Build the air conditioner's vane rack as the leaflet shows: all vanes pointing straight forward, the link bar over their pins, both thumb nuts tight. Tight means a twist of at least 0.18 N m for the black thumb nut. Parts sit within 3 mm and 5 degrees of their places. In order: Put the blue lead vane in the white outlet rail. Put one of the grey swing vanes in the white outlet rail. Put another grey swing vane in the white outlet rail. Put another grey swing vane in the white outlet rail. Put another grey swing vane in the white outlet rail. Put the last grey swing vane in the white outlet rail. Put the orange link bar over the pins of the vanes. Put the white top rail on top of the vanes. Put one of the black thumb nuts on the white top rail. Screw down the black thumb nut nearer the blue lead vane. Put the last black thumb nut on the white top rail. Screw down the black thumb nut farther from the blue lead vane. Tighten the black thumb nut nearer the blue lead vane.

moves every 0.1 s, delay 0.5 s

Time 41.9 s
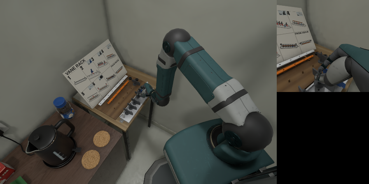C552 R503698403436574520515486598001t515536624i516558626m506545565e536577363

R501510500
R500509500t501506499i500495499
R500506500t500502499i500498499
Rt499499500i500501500
Rt499497500i500503500
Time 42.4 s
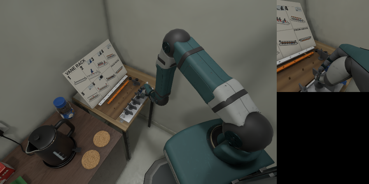C552 R503701403437576517515491598001t515536624i516558626m506545565e536578363

Rt500495500i500505500
Rt500493500i499506500m500500502
Rt500496500m500499506
Ri499502500m500499505
Rm500501504
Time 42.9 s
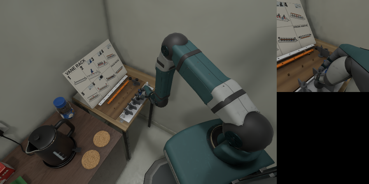C552 R503705403437576517515491598002t515535624i516559626m506545565e536582364

Rm500500502
Rm500500502
Rm500500502
Rm500500502
hold
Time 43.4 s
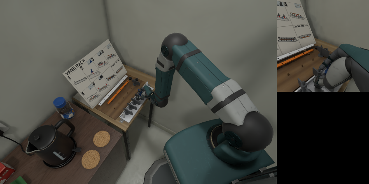C552 R503705403437576517515491598011t515529625i515565626m506544569e536582364

R502499499m500500501
R509500495500501500500m500499501
R517501489500502500500
R520502486500503500500
R519503485
R512503487
R505503490
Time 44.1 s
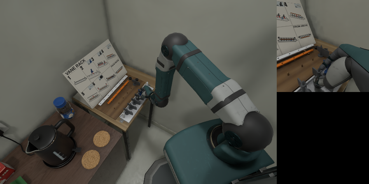C552 R504705403437576517516491598011t515529625i515565626m506544573e536582364

R501501495
hold
R500500500
hold
R500499500
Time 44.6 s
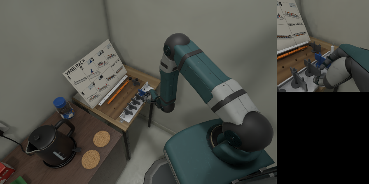C552 R512706396438576519519491598011t515529625i515565626m507543574e538583366

R501495501
R502490503
R501482506500500499500
R497477511500499498500
R491484523500498496500
R486493535501497494500
R484498540501496492500
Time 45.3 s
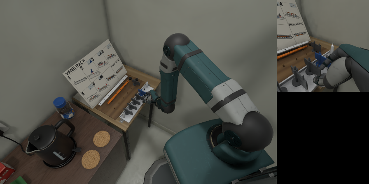C552 R513705395438576519519491598011t515529625i515565626m507543574e538582366

R484499541501496492500
R485498541501496492500
R485499541500496492500
R485499541500496493500
R486499540501496493500
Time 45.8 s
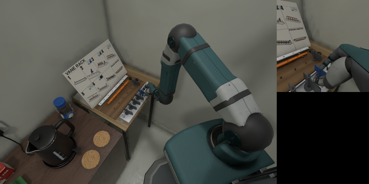C552 R510698405442579518516489598011t515529625i515565626m507543574e540573364

R489502534501496494500
R492504526501497495500
R496503514
hold
hold
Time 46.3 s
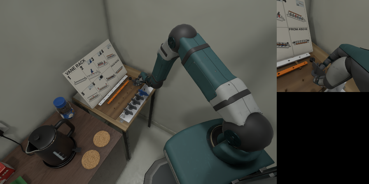C552 R501698427452587514506487599011t515529625i515565626m507543574e541575365

R501500500
R500501501500500500500
R500507500
R500513500t500506500i501493500
R500515500
